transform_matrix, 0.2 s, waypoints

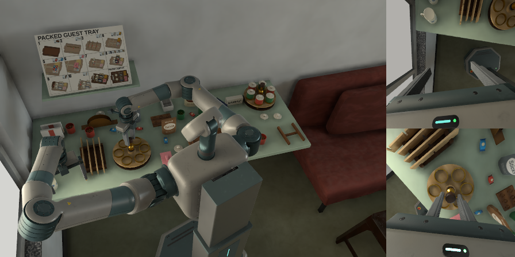R 552 130 133, 0 0 -100, 52 -85 0, 42. L 345 495 290, 0 0 -100, 0 -100 0, 128. Base. Camera -576 509 1558, 54 -38 -75, -54 -84 4
right matrix: 0.851 0.525 0.003 0.552 0.525 -0.851 0.001 0.130 0.003 0.000 -1.000 0.133; gripper: 0.042
left matrix: 1.000 0.000 -0.002 0.345 0.000 -1.000 -0.002 0.495 -0.002 0.002 -1.000 0.290; gripper: 0.128
base: 0.000 0.000 0.000

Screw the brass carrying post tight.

right matrix: 0.604 0.797 0.010 0.553 0.797 -0.604 -0.002 0.129 0.004 0.009 -1.000 0.133
left matrix: 1.000 0.001 -0.001 0.345 0.001 -1.000 -0.001 0.495 -0.001 0.001 -1.000 0.290
base: 0.000 0.001 0.001
